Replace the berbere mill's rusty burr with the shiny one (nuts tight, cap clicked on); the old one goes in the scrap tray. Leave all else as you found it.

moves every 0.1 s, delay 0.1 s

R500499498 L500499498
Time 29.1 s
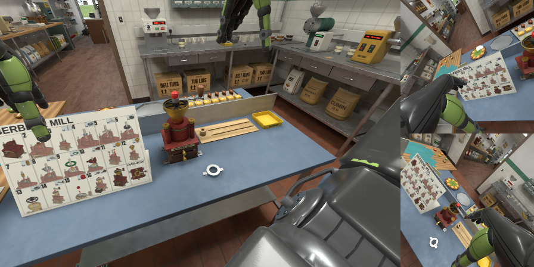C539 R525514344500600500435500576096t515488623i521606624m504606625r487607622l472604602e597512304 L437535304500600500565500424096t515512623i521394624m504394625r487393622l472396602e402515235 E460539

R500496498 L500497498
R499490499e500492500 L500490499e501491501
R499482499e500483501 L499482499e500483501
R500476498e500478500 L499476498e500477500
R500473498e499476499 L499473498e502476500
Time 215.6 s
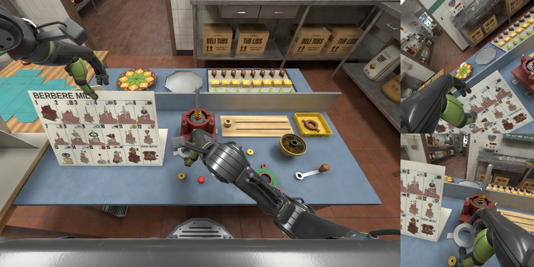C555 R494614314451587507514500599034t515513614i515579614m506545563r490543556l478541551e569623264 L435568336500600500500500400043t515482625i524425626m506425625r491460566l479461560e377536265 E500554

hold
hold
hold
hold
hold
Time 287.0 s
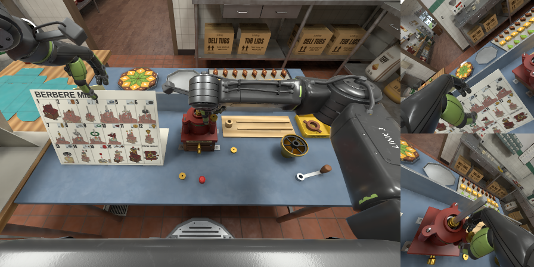C555 R512606343501600500534500594029t515525625i523569626m506569625r490540566l479539560e581558311 L435568336500600500500500400043t515482625i524425626m506425625r491460566l479461560e377536264 E500554

R526500504m500493499
R502499519m500498500
R480499519
R467499506
R475499491
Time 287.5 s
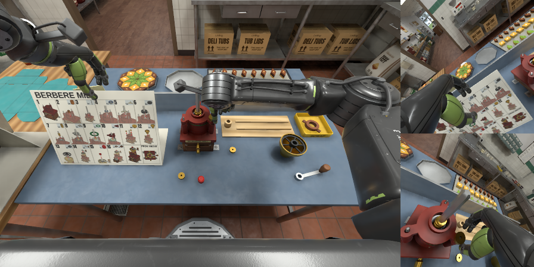C554 R517607346501600499534501594032t510521625i523569626m506568625r490540566l479539560e583557310 L435568336500600500500500400043t515482625i524425626m506425625r491460566l479461560e375536264 E500554

R500499479t504505499
R523499479t501501500
R536500490e530497490
R526500504m499493498
R502499519m500499499
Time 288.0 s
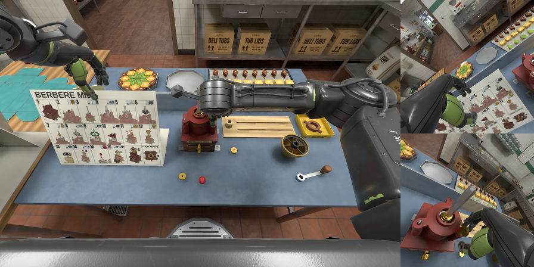C555 R519606339500600500534500594031t515525625i524572626m506570626r490540566l479539560e588558308 L435568336500600500500500400043t515482625i524425626m506425625r491460566l479461560e377536264 E500554

R482499518
R473499504
R482499494
R502499490t504505499
R513499491
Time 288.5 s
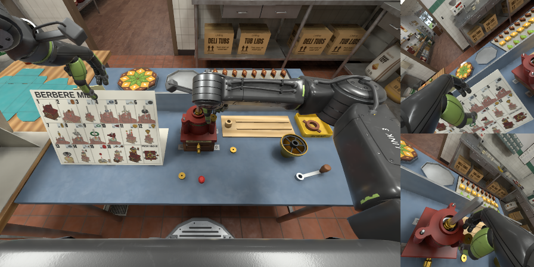C555 R513606344501600500534500594030t515524625i523569626m506569625r490540566l479539560e581558311 L435568336500600500500500400043t515482625i524425626m506425625r491460566l479461560e377536264 E500554

Rt500500499
R504499497t500499500
hold
hold
hold
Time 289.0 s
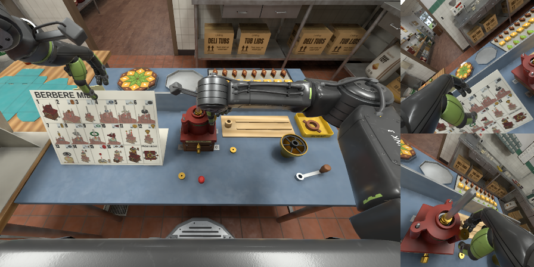C555 R516606342500600500534500594029t515525624i523569626m506569625r490540566l479539560e583558310 L435568336500600500500500400043t515482625i524425626m506425625r491460566l479461560e376536264 E500554

Rt500494500i500506499m500506500
hold
Ri500506500m500506501
hold
R501497499
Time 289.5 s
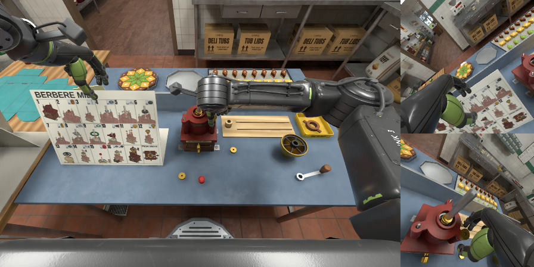C555 R516606342500600500534500594040t515519624i523574625m506574625r490540566l479539560e584558310 L435568336500600500500500400043t515482625i524425626m506425625r491460566l479461560e376536264 E500554

R500488499
R502478499e501487501
R509473498500497500500e510482498
R517476497500494500500
R528496494500488500500
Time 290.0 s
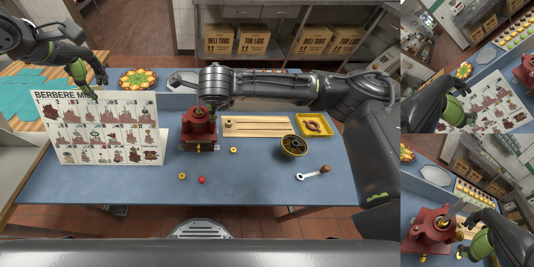C555 R517599342501600500533500595042t515519624i523576626m506576626r490540566l479539560e586554309 L435568336500600500500500400043t515482625i524425626m506425625r491460566l479461560e376536264 E500554

R535516493500484500500
R534527492500482501500
R528529492500481501500
R522530493500481500500
R518531493500482500500e527509475
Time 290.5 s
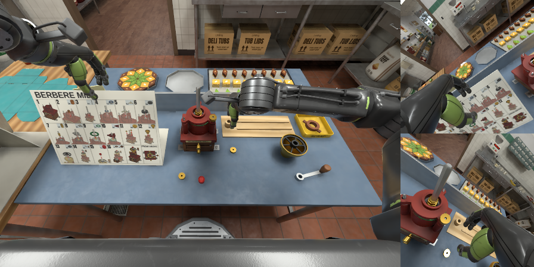C555 R532607339500600500504500600042t515519624i523576626m506576626r490540566l479539560e607557297 L435568336500600500500500400043t515482625i524425626m506425625r491460566l479461560e376536264 E500554

R514533493500482500500e521508478
R512534493500482500500
R509537494500482501500
R506540494500482501500
R502542494501483500500
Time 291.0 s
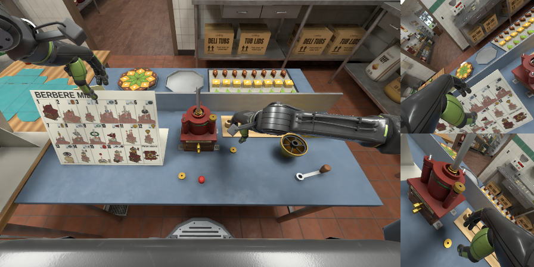C555 R540625336500600500470500595042t515519624i523576626m506576626r490540566l479539560e618563286 L435568336500600500500500400043t515482625i524425626m506425625r491460566l479461560e376536264 E500554

R499540495501486500500
R499525497500492501500
R500507499500497501500
hold
hold
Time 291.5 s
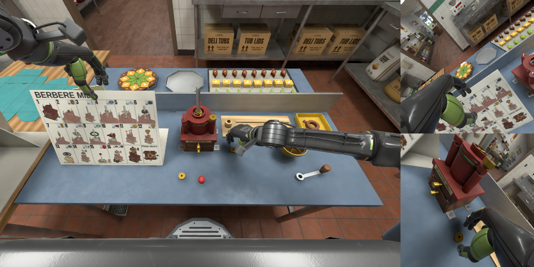C555 R540641334500600500450500587042t515519624i523576626m506576626r490540566l479539560e619569283 L435568336500600500500500400043t515482625i524425626m506425625r491460566l479461560e376536264 E500554

hold
R500499499
hold
R499499499
Re498498503
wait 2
R500508500t500505500i500495500m500494500
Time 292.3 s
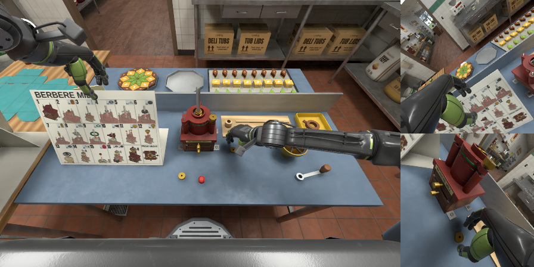C555 R539641334500600500450500587042t515519624i523576626m506576626r490540566l479539560e618568283 L435568336500600500500500400043t515482625i524425626m506425625r491460566l479461560e376536264 E500554

R499517501
R499519500500500499500t500505500i500495500m500494500
R501516500t500504500i500495500m500494500
R501509499t500503500i500495500m500494500
Rt500503500i500494500m500494500
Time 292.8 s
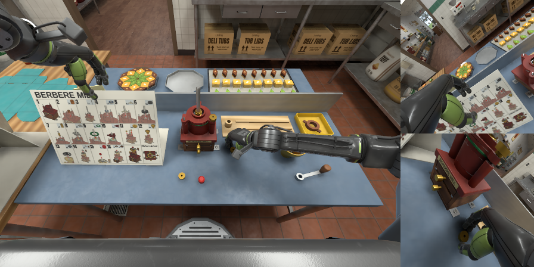C555 R539649335501600500450501587030t515524624i523570626m506569626r490540566l479539560e616572284 L435568336500600500500500400043t515482625i524425626m506425625r491460566l479461560e376536264 E500554

R500499499t500504500i500494500m500494499
Ri500494500m500494499
Rt499499500i500496500m500499500
Rt500505499i500498499m500498499
Rt501512497i499496498m500496498r500500497l500500498
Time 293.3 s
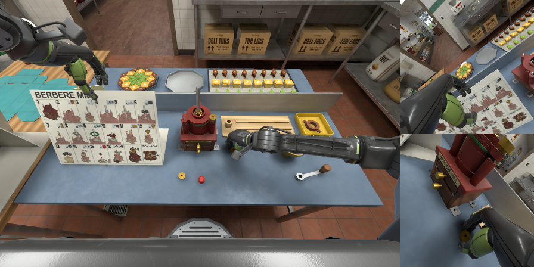C555 R539650335500600500450500587021t515526625i524563626m506562626r490540566l479539560e616573284 L435568336500600500500500400043t515482625i524425626m506425625r491460566l479461560e376536264 E500554

Rt501517496i499495498m500493497l501500497
R501498499t501515496i499494498r500500497
R501491499t501515496i499492498m499492497r500500497l501500497
R501483499t501514496r500500497
R502473501501498500500l500500497e505483501
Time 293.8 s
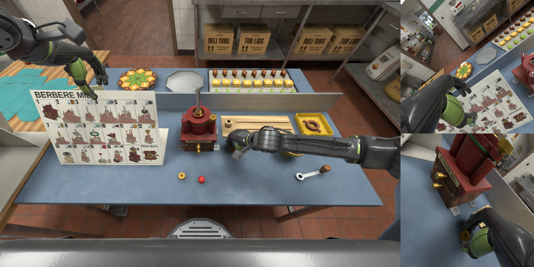C555 R539649335501600500450500587019t516528624i524563625m507562625r490540562l480539557e617572284 L435568336500600500500500400043t515482625i524425626m506425625r491460566l479461560e376536264 E500554

R505465504501496500500r500500497e508475500
R508458510500491500500
R509454516499487500500r500501497l500501498
R505452521500484500500
R498454523500483500500
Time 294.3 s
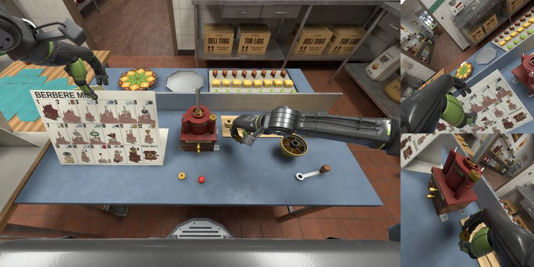C555 R542630339501600500440500580019t516528624i524562626m506561625r491540558l479539553e620559284 L435568336500600500500500400043t515482625i524425626m506425625r491460566l479461560e376536264 E500554

R488457522500482501500
R481460521500481501500r499501499l500501499
R476464519500482500500
R472468518500482500500
R468471517500482500500
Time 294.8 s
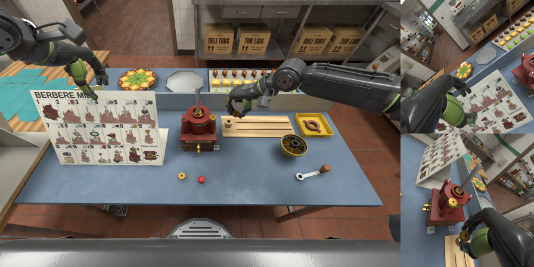C555 R535608351500600500417500555019t516528624i524562626m506561625r490541557l479541551e614548292 L435568336500600500500500400043t515482625i524425626m506425625r491460566l479461560e376536264 E500554

R465473516500482500500t500514496m500493497r500502499l500501499
R461475516500482500500e459495527
R457478516501482500500e452494527
R454484515501484500500
R456493512501487500500
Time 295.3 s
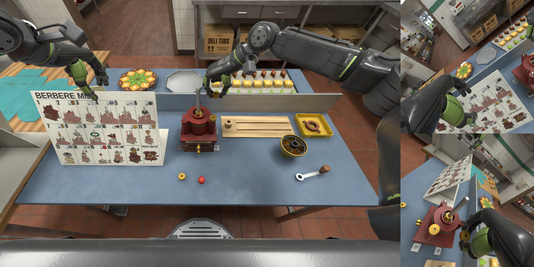C555 R515594361500600500403500524019t515528624i524562626m506561625r490543556l478542550e593546306 L435568336500600500500500400043t515482625i524425626m506425625r491460566l479461560e376536264 E500554

R470507507501491500500
R488521502
R500517500500499500500
hold
hold
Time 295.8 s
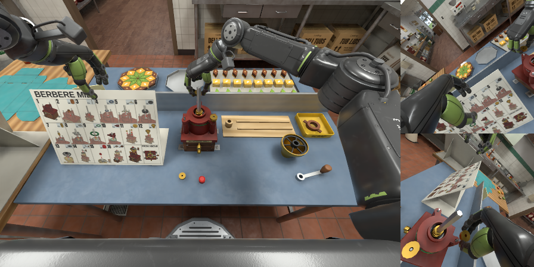C555 R502598365500600500400500509019t515528624i524562626m506561625r490543556l478542550e579549312 L435567336500600500500500400043t515482625i524425626m506425625r491460566l479461560e377536264 E500554

hold
R501502499
R502506500
R503508500
R502507500
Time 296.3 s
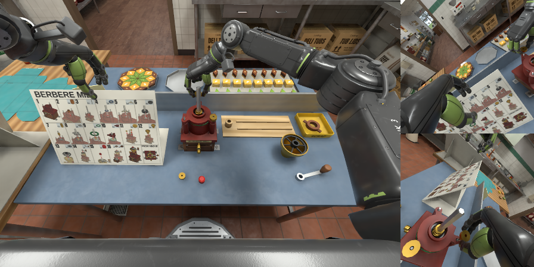C555 R502599365500600500400500509019t515528624i524562626m506561625r490543556l478542550e578550312 L435567336500600500500500400043t515482625i524425626m506425625r491460566l479461560e376536264 E500554

R501506499
R501506498
R501505499e497500501
hold
R500500499
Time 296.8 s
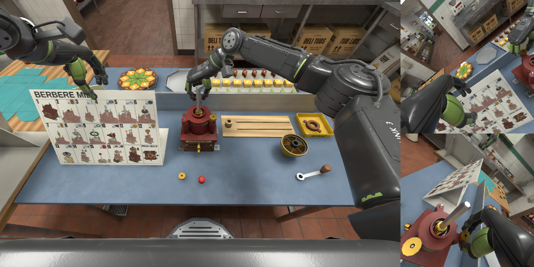C555 R502604365500600500400500509019t515528624i524562626m506561625r490543556l478542550e578552312 L435568336500600500500500400043t515482625i524425626m506425625r491460566l479461560e376536264 E500554

hold
hold
R500500498
R501500498
R502500498t501515496m500494498
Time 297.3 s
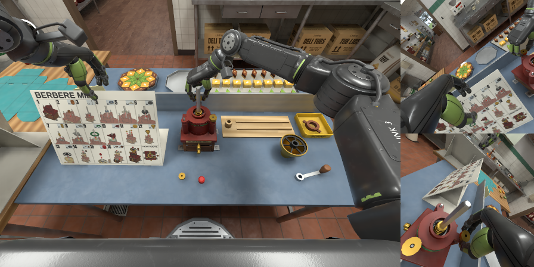C555 R502604365500600500400500509019t515527624i524562625m506561625r490543556l478542550e578553312 L435568336500600500500500400043t515482625i524425626m506425625r491460566l479461560e376536264 E500554

hold
R502499499
R501500499
R501501499
hold
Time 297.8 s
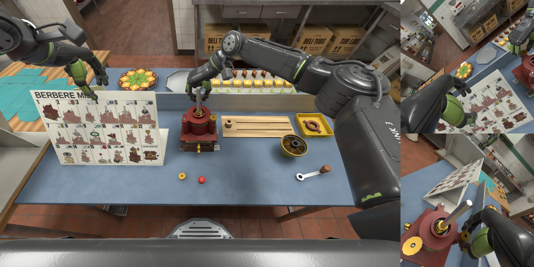C555 R502605365500600500400500509019t515527624i524562626m506561626r490543556l478542550e578553312 L435568336500600500500500400043t515482625i524425626m506425625r491460566l479461560e376536264 E500554

hold
R501499499
hold
hold
hold
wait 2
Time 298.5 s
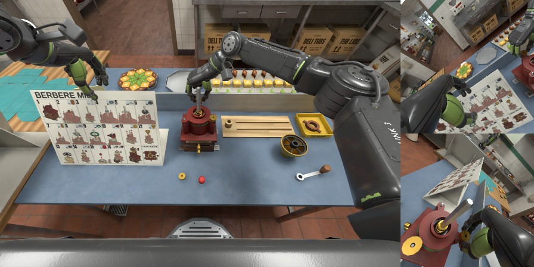C555 R502605365500600500400500509019t515527624i524562626m506561626r490543556l478542550e578553312 L435568336500600500500500400043t515482625i524425626m506425625r491460566l479461560e376536264 E500554

hold
R502500498
R502501498
R502501499
R501501499
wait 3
R502500499t501508499i499496499m500497499
R502499497500499500500t499500500i500499500m500499500
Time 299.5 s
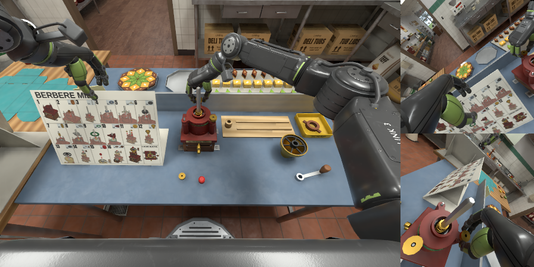C555 R502606365500600500400500509019t515528624i524562626m506561626r490543556l478542550e578554312 L435568336500600500500500400043t515482625i524425626m506425625r491460566l479461560e376536264 E500554

R500499486t500498500i500502500m500502500
R500500478t500496500i500504500m500504500
R509499491t501496500i500505500m500503499
R517498515t500499500i500505500m500503500
R507499529m500502499r500499502l500499501
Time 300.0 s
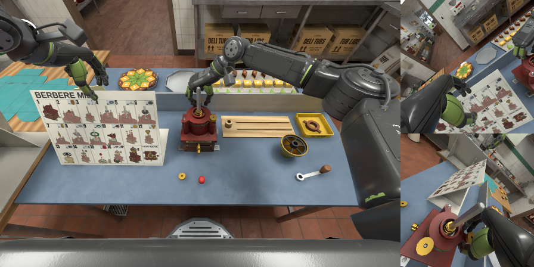C555 R504606362500600500400500508030t515523624i524566626m507571627r490543556l478542550e583554311 L435568336500600500500500400043t515482625i524425626m506425625r491460566l479461560e376536264 E500554

R494500530i500502500
R485500509e477498506
R481499483r500499502l500500501e500494500
R495497469r500497503l501499505
R509497467t504503500r500497504
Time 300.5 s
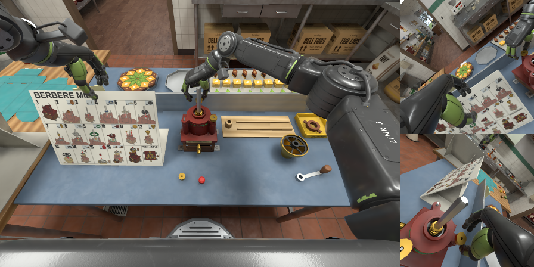C555 R499606366500600501400500509034t509520624i524569626m506569625r490542558l478541552e574553312 L435568335500600500500500400043t515482625i524425626m506425625r491460566l479461560e377535263 E500554

R517497487t508507500
R520498515t502503500r500500502l501499502
R507500530t500501500r500500502l500500502
R493501531m499494499
R484501508i499496499m500496499r500500502l500500502
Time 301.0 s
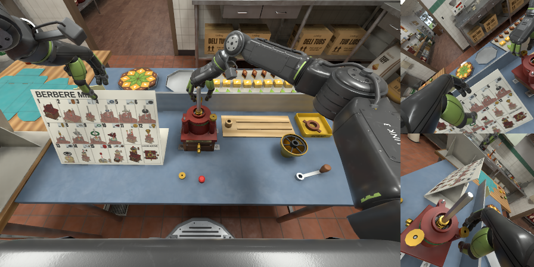C555 R504606369500600500400500508030t515525624i524571626m506571626r490539563l479539557e579554312 L435568336500600500500500400043t515482625i524425626m506425625r491460566l479461560e376536264 E500554

R482499482m500499500e499495501
R496497468
R509497467r500501501
R517498487t508506500r500501501
R519499515r500501501
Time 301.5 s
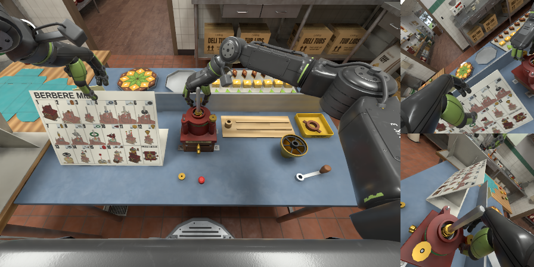C555 R502606360500600501400500508030t514524625i524568625m506569625r490540565l479539559e581553311 L435568335500600500500500400043t515482625i524425626m506425625r491460566l479461560e376536264 E500554

R506500530t501500500
R494501530t499500500m499494498r500500501
R485501508
R482499482e499496501
R496497468e521493496
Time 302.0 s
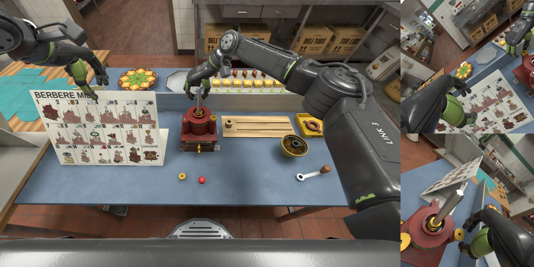C555 R500607368500600500400500508029t514524625i524569625m506568625r490540566l479539559e573555312 L435568336500600500500500400043t515482625i524425626m506425625r491460566l479461560e377536263 E500554

R510497467e528494494
R517498488t508507499
R519499515t503502499m500501500l500500501
R506501530t501500500
R494501531m500494499
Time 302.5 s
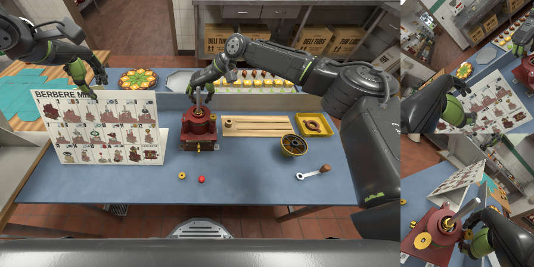C554 R505605365499600500400499508032t516525624i524570625m506574626r490540566l478539559e582553312 L435567336500600500500500400043t515482625i524425626m506425625r491460566l479461560e376536265 E500554

R485500508
R482499481t499500500m500499500
R496498468
R509498467t504503500e527495494
R517498488t507507500
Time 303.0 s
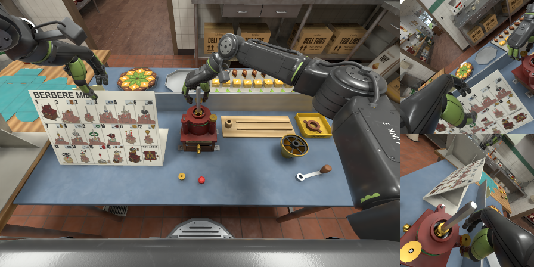C555 R500606362500600500400500508033t512521625i524569625m506569625r490540566l478539560e578553311 L435568335500600500500500400043t515482625i524425626m506425625r491460566l479461560e376536263 E500554

R519498515t502503500
R507500530t500501500
R494501531
R485501508
R482499481
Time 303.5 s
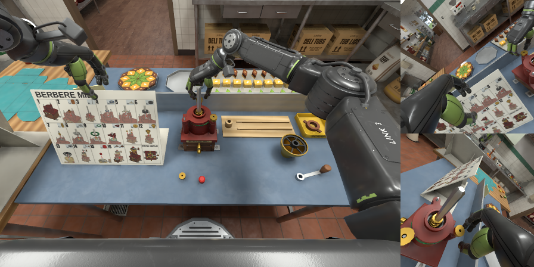C555 R502606371500600500400500509029t515525625i524569625m506569625r490540566l478539560e574554312 L435568336500600500500500400043t515482625i524425626m506425625r491460566l479461560e377536264 E500554

R496497468e521493496
R509498467t505502500
R517498488t508507499
R519499516t502502499
R507500530t500501500
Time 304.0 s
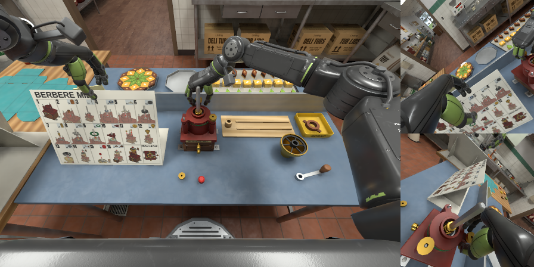C554 R504606362500600501400499508030t516525624i524569625m506572626r490540566l478539560e582552311 L435567336500600500500500400043t515482625i524425626m506425625r491460566l479461560e376536264 E500554

R494500530
R485500508
R482499482e500495500
R496498468
R509498467
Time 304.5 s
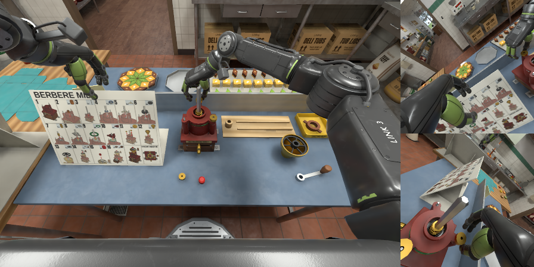C555 R500606365500600501400500509033t508520625i524569625m506569625r490540566l478539560e575553312 L435568335500600500500500400043t515482625i524425626m506425625r491460566l479461560e376536263 E500554

R516498488t508506499
R519499516t502502499
R507500530
R494501530t499499500
R485501508
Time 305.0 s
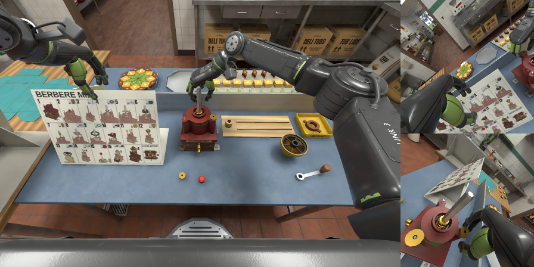C555 R504606369500600500400500508030t516525624i524571626m506570625r490540566l478539560e579554312 L435568336500600500500500400043t515482625i524425626m506425625r491460566l479461560e376536264 E500554

R482499482e500496500
R496497468e521492496
R508497465t504503500
R507498475t507507500
Rt502503500
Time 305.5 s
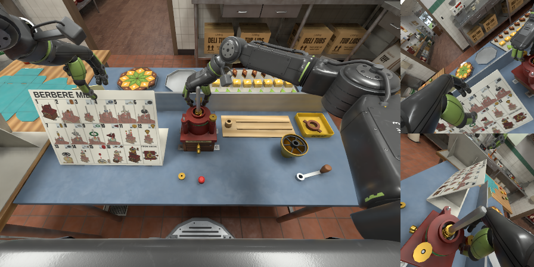C555 R501606359500600501400500508030t514524624i524569625m506569625r490540566l478539560e581552311 L435567335500600500500500400043t515482625i524425626m506425625r491460566l479461560e376536264 E500554

R501500500499500500500t500501500
hold
R503499502
R511499511t500499500
R517498521
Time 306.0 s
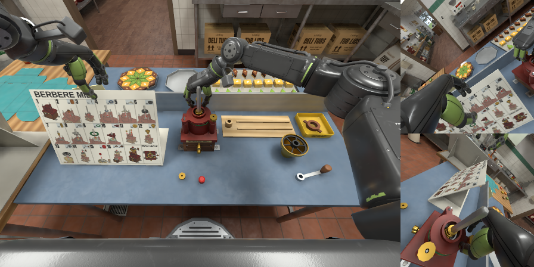C555 R502606359500600500400500508028t515525624i524569625m506569625r490540566l478539560e583552310 L435567336500600500500500400043t515482625i524425626m506425625r491460566l479461560e376536264 E500554

R507499528
R494499529
R484500508m500497499
R481499482m500499500e500495500
R495499469e520493496
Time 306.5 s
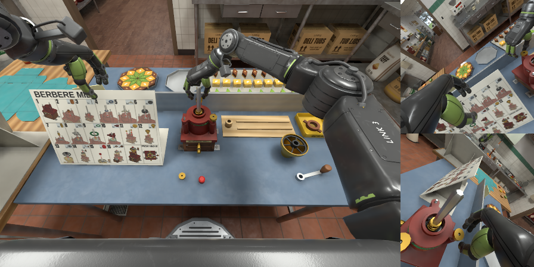C555 R500606368500600499400500508030t514524624i524569625m506569625r490540566l478539560e573554312 L435568336500600500500500400043t515482625i524425626m506425625r491460566l479461560e377536264 E500554

R510498467t504503500
R518498487t508508500
R520499515t502503500
R506500530
R493501530
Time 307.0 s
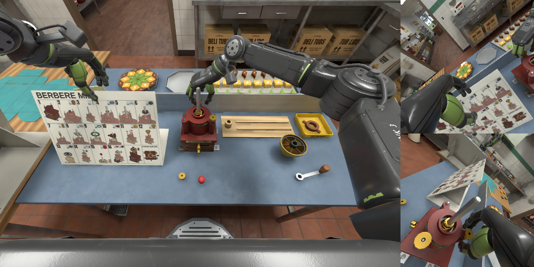C554 R505607365499600500400499508032t516525624i524571626m507574627r490540566l478539560e581554312 L435568336500600500501500400043t515482625i524425626m506425625r491460566l479461560e376536264 E500554

R485500509
R483499482e500495501
R496497468
R509497466
R517498488t508506500
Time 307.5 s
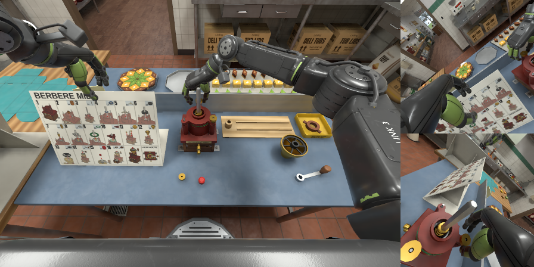C555 R500607362500600500400500508032t512521625i524569625m506569625r490540566l478539560e577553311 L435568335500600500500500400043t515482625i524425626m506425625r491460566l479461560e376536263 E500554

R520499516t502502500
R506500530
R493501530t499500500
R485501508
R483499482e500495501
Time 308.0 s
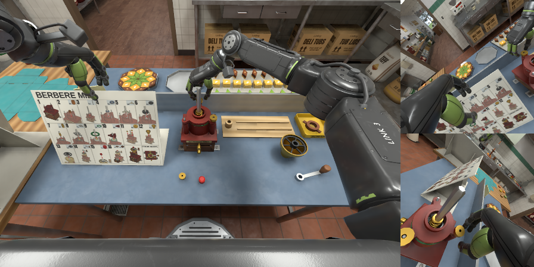C555 R502607371500600499400500509029t515525625i524569625m506569625r490540566l478539560e574555312 L435568336500600500500500400043t515482625i524425626m506425625r491460566l479461560e377536264 E500554

R496497468
R509497467
R517498488t508506499
R519499515t502502499
R506500530
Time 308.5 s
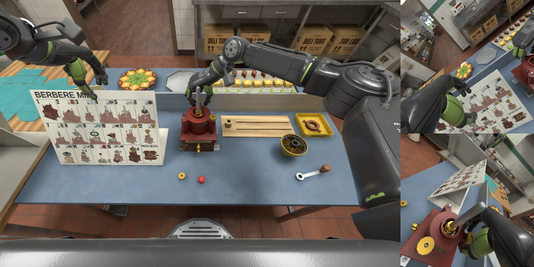C554 R504606362500600500400500508030t516525624i524569625m507572626r490540566l478539560e582552311 L435567336500600500500500400043t515482625i524425626m506425625r491460566l479461560e376536264 E500554

R494501531t499500500
R485501508
R482499481e501493500
R496497468e521492496
R509497467
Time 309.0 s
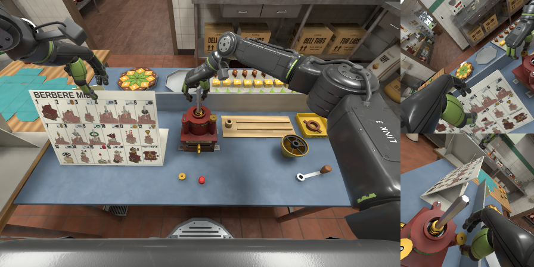C555 R500607365500600500400500509033t508520624i524569625m506569625r490540566l478539560e574553312 L435568335500600500500500400043t515482625i524425626m506425625r491460566l479461560e376536263 E500554

R517498488t508506500
R519499516t503502500
R506500530t501500500
R494501531t499500500
R485501509
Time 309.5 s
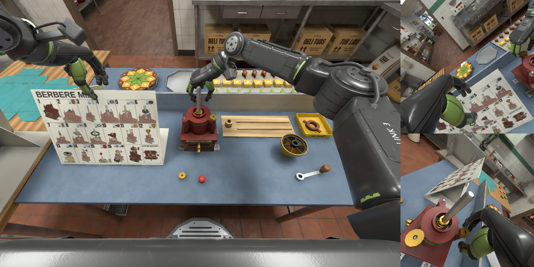C555 R504606369500600500400500508030t516525624i524571626m506570626r490540566l478539560e578554312 L435568336500600500500500400043t515482625i524425626m506425625r491460566l479461560e376536264 E500554

R483499482e501494500
R496497472e519493496
R509497474
R509498490t508506500
R506498509t503503500
